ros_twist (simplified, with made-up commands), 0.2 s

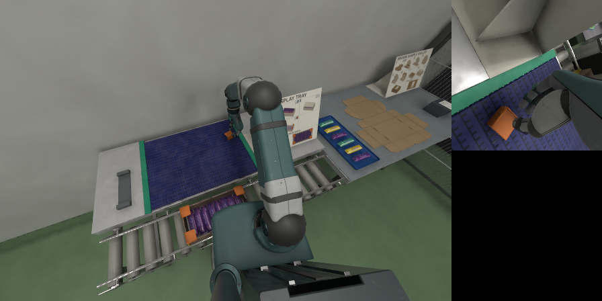R 598 53 930, 19 31 -93, -82 -47 -33, 18, tips 15 30 124, 21 63 125, 4 64 125. Base. Head -7 56. Camera 10 164 1607, 56 -7 -83, -12 -99 0

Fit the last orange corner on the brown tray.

twist: {linear: {x: 0.001, y: 0.004, z: -0.103}, angular: {x: -0.01, y: 0.00, z: -0.04}}
gripper: {position: 0.018}
thumb: {thumb_x: 0.000, thumb_y: 0.000, thumb_z: 0.000}
index: {index_x: 0.000, index_y: 0.000, index_z: 0.000}
middle: {middle_x: 0.000, middle_y: 0.000, middle_z: 0.000}
cmd_vel: {linear: {x: 0.000, y: 0.000}, angular: {z: 0.00}}
head: {pan: 0.00, tilt: 0.00}
